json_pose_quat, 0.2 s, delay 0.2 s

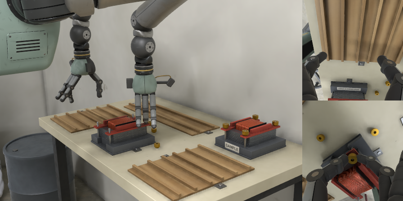R 426 -55 79, 1 1 -100, -53 -85 -1, 13, tips 0 -16 144, 23 94 136, 0 14 146, -23 103 129. L 354 255 101, 0 0 -100, 100 1 0, 97, tips 0 58 145, 23 -101 131, 0 -57 147, -23 -101 130. Base. Camera -221 -1081 470, 53 81 -27, 83 -55 -3
{"right": {"position": [0.426, -0.055, 0.079], "rotation": [0.005, -0.961, 0.276, -0.002], "gripper": 0.013, "thumb": [0.000, -0.016, 0.144], "index": [0.023, 0.094, 0.136], "middle": [0.000, 0.014, 0.146], "ring": [-0.023, 0.103, 0.129]}, "left": {"position": [0.354, 0.255, 0.101], "rotation": [0.001, 0.704, 0.711, -0.001], "gripper": 0.097, "thumb": [0.000, 0.058, 0.145], "index": [0.023, -0.101, 0.131], "middle": [0.000, -0.057, 0.147], "ring": [-0.023, -0.101, 0.130]}, "base": [0.000, 0.000, 0.000]}

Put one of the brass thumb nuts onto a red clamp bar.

{"right": {"position": [0.426, -0.054, 0.080], "rotation": [0.004, -0.927, 0.375, -0.002], "gripper": 0.000, "thumb": [0.000, -0.003, 0.138], "index": [0.023, 0.096, 0.135], "middle": [0.000, -0.005, 0.137]}, "left": {"index": [0.023, -0.103, 0.129], "middle": [0.000, -0.057, 0.146], "ring": [-0.023, -0.103, 0.129]}}
